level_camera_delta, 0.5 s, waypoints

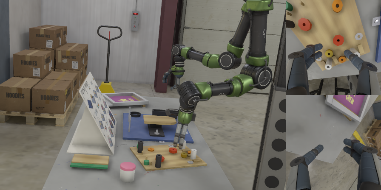R 204 446 2106, -38 86 33, -65 -51 56, 52, tips 0 -35 145, 12 34 146, -12 34 147. L 196 518 1311, -10 99 -2, 23 5 97, 56, tips 0 37 146, 12 -36 146, -12 -37 147. Base. Camera 587, 2 24 97, 100 -8 0

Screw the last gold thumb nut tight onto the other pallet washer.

R500500500500500500501t500500500i500500500m500501500 L523511480504467488501t500500500i500500500m500499499 B500500500
